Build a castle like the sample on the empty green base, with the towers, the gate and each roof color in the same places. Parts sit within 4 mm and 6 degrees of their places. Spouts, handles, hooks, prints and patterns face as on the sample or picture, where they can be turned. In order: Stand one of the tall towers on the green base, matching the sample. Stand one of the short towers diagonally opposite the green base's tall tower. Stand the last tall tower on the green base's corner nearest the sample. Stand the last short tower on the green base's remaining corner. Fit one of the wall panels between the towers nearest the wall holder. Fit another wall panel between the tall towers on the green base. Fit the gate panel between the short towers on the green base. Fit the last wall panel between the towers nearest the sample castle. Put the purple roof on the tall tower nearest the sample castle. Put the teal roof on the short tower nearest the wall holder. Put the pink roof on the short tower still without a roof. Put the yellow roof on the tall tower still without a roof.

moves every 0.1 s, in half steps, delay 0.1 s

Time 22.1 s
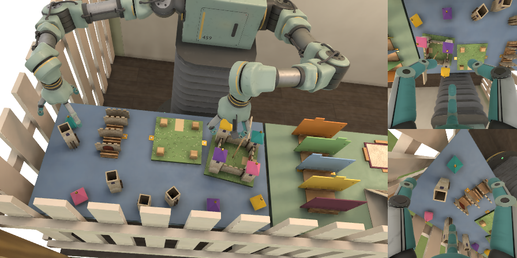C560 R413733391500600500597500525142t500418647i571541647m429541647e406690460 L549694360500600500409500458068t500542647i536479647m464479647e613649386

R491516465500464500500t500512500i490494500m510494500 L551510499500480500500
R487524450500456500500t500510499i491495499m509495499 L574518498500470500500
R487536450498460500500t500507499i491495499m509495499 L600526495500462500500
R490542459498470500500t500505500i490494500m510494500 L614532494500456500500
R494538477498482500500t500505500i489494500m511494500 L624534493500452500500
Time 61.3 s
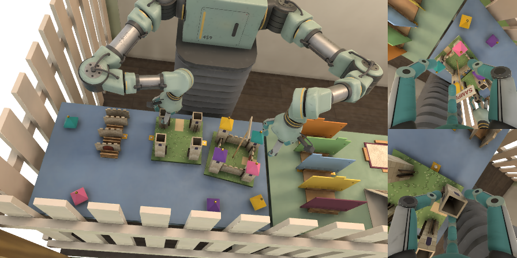C560 R501758408479598502506499600054t500467646i531517647m469517647e444695404 L593710357500600500457500410068t500542647i536479647m464479647e650663395

R480412501501500496500
R461420502500498492500
R432452501499498490500
R407484499498496486500t500503501i496498500m504498500
R382512499500496485500t500511501i489494500m511494500
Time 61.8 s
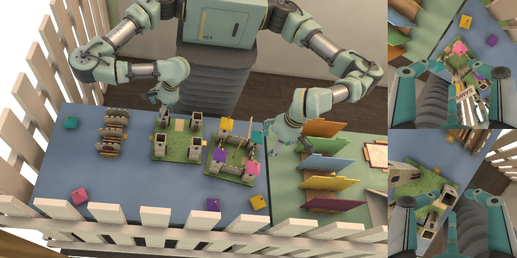C560 R496744408483598502505499600055t500465646i531518647m469518647e436685408 L593710357500600500457500410068t500542647i536479647m464479647e650663395

R367524497500496484500t500512500i489494500m511494500
R357528497498496484500t500503499i497498499m503498499
R357530497498496484500t500506498i492495497m508495497
R361528498497496486500t500502499i498499499m502499499
R374528499497498488500t500505499i494497499m506497499
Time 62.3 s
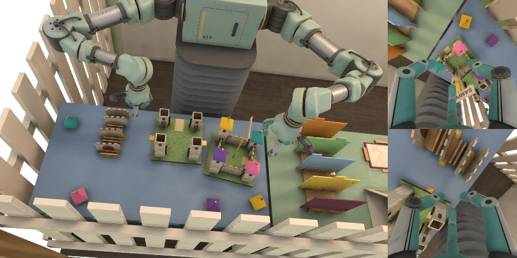C560 R471748407494600501503499600033t500475646i521512646m479512646e412684439 L593710357500600500457500410068t500542647i536479647m464479647e650663395

R399534499498498492500t500506498i493496497m507496497
R428538500t500507497i491495496m509495496
R461538500t500498501i502501501m498501501
R484530500500500500500t500499501i501500501m499500501
R496518501t500496502i505502503m495502503
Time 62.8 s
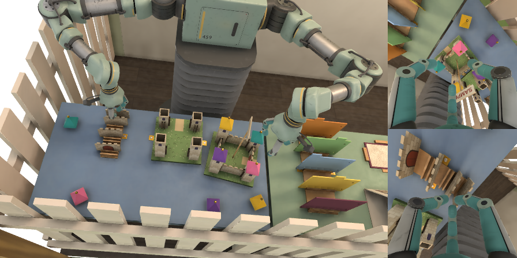C560 R451756407500600501501499600015t500483644i512507643m488507643e405683458 L593710357500600500457500410068t500542647i536479647m464479647e650663395

Rt500501500i498499500m502499500
R503500503t500498501i504502502m496502502
hold
hold
hold
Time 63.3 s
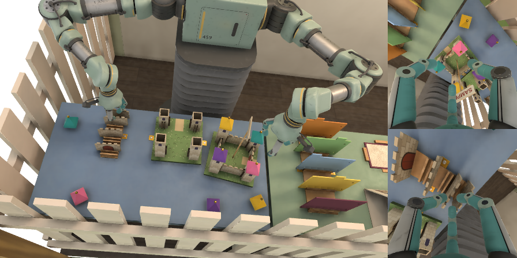C560 R450759407500600501501499600024t500479646i517510646m483510646e405684458 L593710357500600500457500410068t500542647i536479647m464479647e650663395

hold
hold
R504496501
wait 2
R504498501
hold
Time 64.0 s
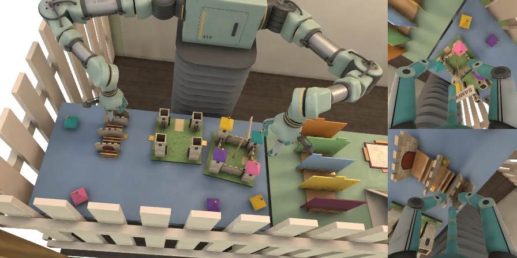C560 R451758406500600501501499600027t500479646i519510646m481510646e406684458 L593710357500600500457500410068t500542647i536479647m464479647e650663395

R502498501
hold
R500500502
R502508501
R502520501
R503532503498500500500
R501534504
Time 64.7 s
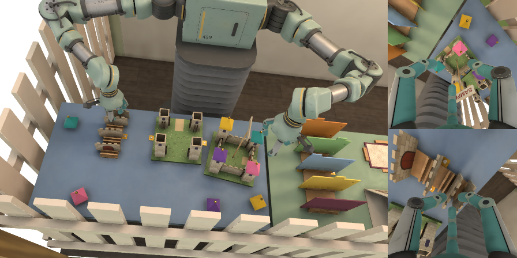C560 R451760406500600501501499600027t500479646i519510646m481510646e406684458 L593710357500600500457500410068t500542647i536479647m464479647e650663395

R500528502
R500520502t500504500i496498500m504498500
R502512501
Rt500504500i496498500m504498500
R502502501t500504501i495498500m505498500
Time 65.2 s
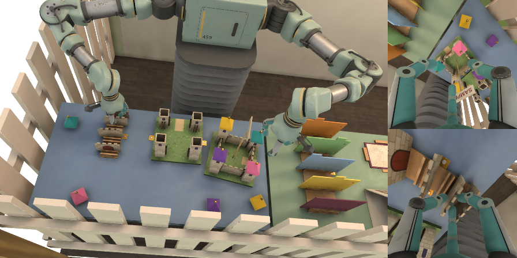C560 R451766406500600500501500600021t500481646i516509647m484509647e406686457 L593710357500600500457500410068t500542647i536479647m464479647e650663395

Rt500504500i496498500m504498500
Rt500505500i495497500m505497500
Rt500505500i495497500m505497500
Rt500505500i495497500m505497500
Rt500499500i495497500m500500499
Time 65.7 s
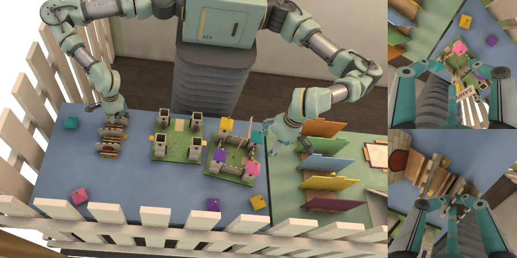C560 R451766406500600500501500600009t500487647i510506647m490506647e406687457 L593710357500600500457500410068t500542647i536479647m464479647e650663395

Ri494496499
R501492504t500505498i496497497m505496497
R501480504t500511496i494495495m510494496
R500460502t500512495i493495494m511493495
R502438501i493494494m509493495
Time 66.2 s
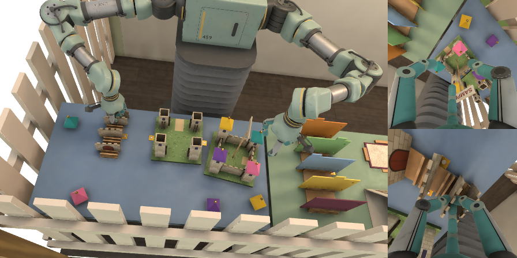C560 R451766406500600500501500600003t500488647i506505647m492505646e406686457 L593710357500600500457500410068t500542647i536479647m464479647e650663395

R512424499500498500500t500509496i493493495
R533420494500490500500m507493495
R560422485500476498500
R587422476500456498500
R604422469500438498500
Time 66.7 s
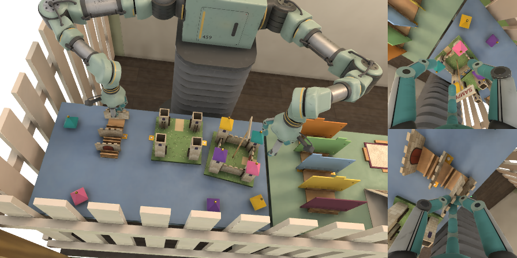C560 R455753405500600499497501600003t500489647i507505646m494505646e406683456 L593710357500600500457500410068t500542647i536479647m464479647e650663395

R613422467498426499500e541474384
R618422468498420499500i494493495m507492495
R618424468498420499500
R618424468498420499500
R618428468496422499500
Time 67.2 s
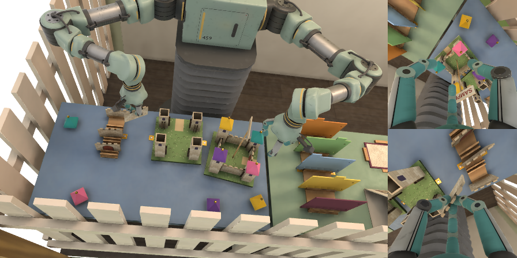C560 R476738399502600499451502587002t500489647i507505646m493505646e414678434 L593710357500600500457501410068t500542647i536479647m464479647e650664395

R608438470496432499500
R593454476498446499500
R568482483498464499500i495493496m506491495
R541520490
R517554496
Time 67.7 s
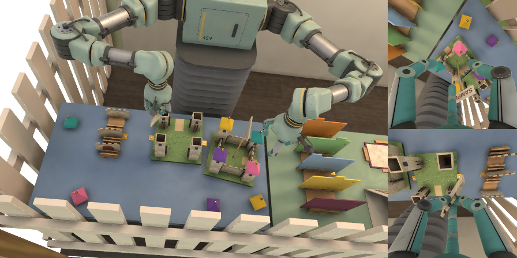C560 R497727393503600498418504557002t500488647i507504646m493505646e428671415 L593710357500600500457500410068t500542647i536479647m464479647e650664395

R504576501
R500582502
R499580502
R500568502500500500500t500510495i496493497
R500550502
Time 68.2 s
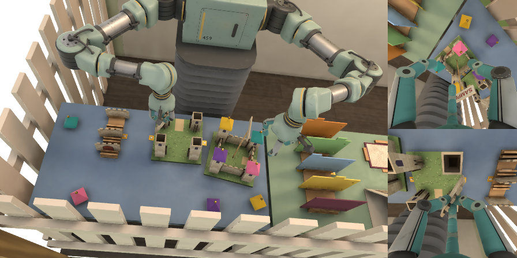C560 R499740392503600498416504554003t500488647i507504646m493504646e430679413 L593710357500600500457500410068t500542647i536479647m464479647e650664396

R501530504
R501514504
hold
hold
hold
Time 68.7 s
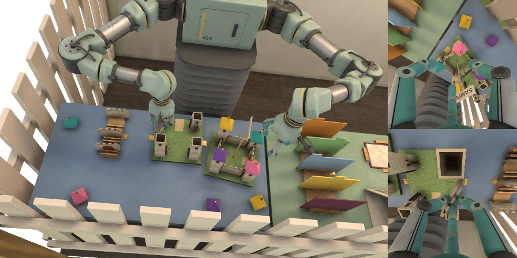C560 R499747392503600498416504554003t500488647i507504647m493504646e430684413 L593710357500600500457500410068t500542647i536479647m464479647e650664396

hold
hold
hold
R499498502
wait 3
R498498500501480498500
R498500500503458495500
R496502499503440495500
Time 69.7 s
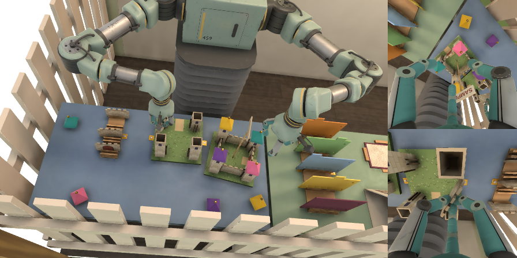C560 R499747392504600498414504551003t500488647i507504647m493504646e430684414 L593710357500600500457500410068t500542647i536479647m464479647e650664396

R498504499502436493500
R498506500500442494500
R498506500500452494500
R499504502501466496500
R499504502501480498500
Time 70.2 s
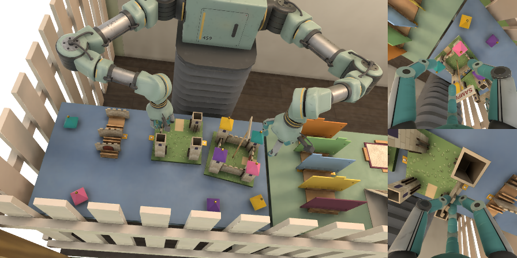C560 R498749392508600502401508514003t500488647i507504647m493504646e428682415 L593710357500600500457500410068t500542647i536479647m464479647e650664396

R500510502
R500516502
R500524502
R500530502
R500534502
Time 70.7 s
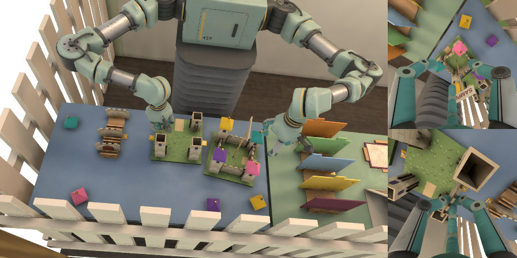C560 R498752392509600503401509508003t500488647i507504647m493504646e428684415 L593710357500600500457500410068t500542647i536479647m464479647e650664396

R500536502
R500536502t500511494m505491495
R500536502
R500536502
R500536502
